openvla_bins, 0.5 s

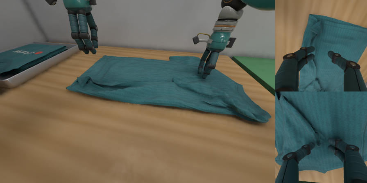R 280 -81 412, -5 84 54, 37 -48 79, 34, tips 0 -26 146, 12 25 147, -12 25 146. L -150 -150 322, 0 74 67, 1 -67 74, 34, tips 0 26 145, 12 -25 147, -12 -25 146. Base. Head 0 42. Camera 250, 0 -74 -67

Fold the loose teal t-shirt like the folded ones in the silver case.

128 126 126 128 128 128 69 128 128 128 128 128 128 128 128 128 128 128 128 128 128 128 69 128 128 128 128 128 128 128 128 128 128 128 128 128 128
